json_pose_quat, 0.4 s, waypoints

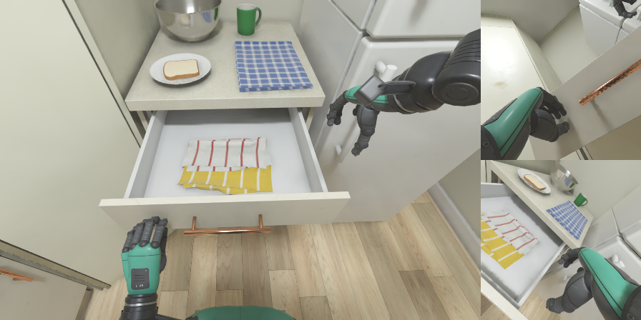R 460 -216 181, 0 0 -100, 98 22 0, 73, tips 15 3 124, 24 90 125, 6 91 125, -10 40 66, -21 39 60. L 337 185 -9, 92 3 -39, -39 -2 -92, 12, tips 15 -33 125, 21 -60 125, 4 -61 125, -12 -61 121, -28 -63 110. Base. Head 0 44. Camera 132 0 497, 63 0 -77, 0 -100 0
{"right": {"position": [0.460, -0.216, 0.181], "rotation": [0.001, 0.626, 0.780, 0.001], "gripper": 0.073, "thumb": [0.015, 0.003, 0.124], "index": [0.024, 0.090, 0.125], "middle": [0.006, 0.091, 0.125], "ring": [-0.010, 0.040, 0.066], "little": [-0.021, 0.039, 0.060]}, "left": {"position": [0.337, 0.185, -0.009], "rotation": [0.396, -0.600, 0.578, -0.386], "gripper": 0.012, "thumb": [0.015, -0.033, 0.125], "index": [0.021, -0.060, 0.125], "middle": [0.004, -0.061, 0.125], "ring": [-0.012, -0.061, 0.121], "little": [-0.028, -0.063, 0.110]}, "base": [0.000, 0.000, 0.000], "head": [0.000, 0.768]}

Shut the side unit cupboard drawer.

{"right": {"position": [0.459, -0.217, 0.181], "rotation": [0.001, 0.626, 0.780, 0.000], "little": [-0.022, 0.039, 0.059]}, "left": {"position": [0.341, 0.185, -0.010], "rotation": [0.395, -0.601, 0.579, -0.383]}, "head": [0.000, 0.770]}
